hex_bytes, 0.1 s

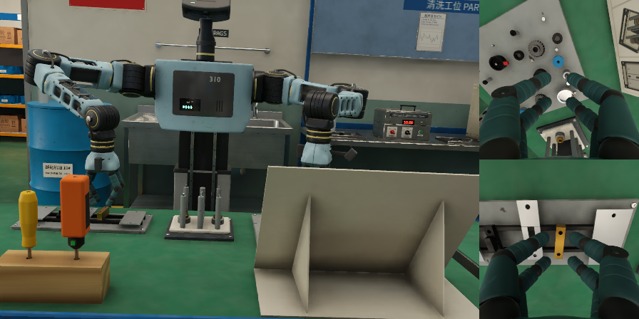R -350 357 1149, 0 100 0, 100 0 3, 23, tips 19 -20 131, 19 19 131, -19 19 131, -19 -19 131. L 196 289 1047, 0 100 0, -37 0 -93, 19, tips 18 17 131, 19 -18 131, -19 -18 131, -19 17 131. Base. Camera 415, 1 19 98, 100 -5 0

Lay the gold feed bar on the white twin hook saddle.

7E880887A80080388ECBF800800800800800800800800800800800800800800800800800800D50800800800800800800800800800800800800800800800
